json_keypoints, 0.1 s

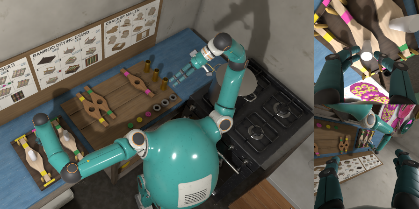R 182 37 636, 0 67 -75, -64 58 51, 126, tips 0 -75 146, 12 74 147, -12 74 147. L 277 637 120, -1 2 -100, -33 -94 -2, 31, tips 0 25 146, 12 -23 146, -12 -23 146. Base. Camera -487 497 1600, 48 -28 -83, -32 -94 13
{"right": {"points": [181.3, -42.9, 725.3, 228.3, -5.0, 598.4, 134.9, 79.0, 673.0], "thumb": [0.0, -74.9, 145.6], "index": [11.5, 73.7, 146.7], "middle": [-11.5, 73.7, 146.7]}, "left": {"points": [278.4, 634.1, 239.7, 269.0, 612.4, 119.3, 285.9, 660.8, 120.2], "thumb": [0.0, 25.2, 145.5], "index": [11.5, -22.9, 146.4], "middle": [-11.5, -23.5, 146.5]}, "base": [0.0, 0.0, 0.000]}

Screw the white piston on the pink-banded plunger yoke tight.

{"right": {"points": [181.3, -42.9, 725.4, 228.2, -5.1, 598.5, 134.9, 79.0, 673.1], "index": [11.5, 73.6, 146.8], "middle": [-11.5, 73.6, 146.8]}, "left": {"points": [279.7, 633.0, 239.7, 281.8, 610.0, 119.1, 273.0, 661.5, 120.5], "thumb": [0.0, 24.7, 145.5], "index": [11.5, -24.9, 146.4], "middle": [-11.5, -23.9, 147.0]}, "base": [0.0, -0.1, 0.000]}
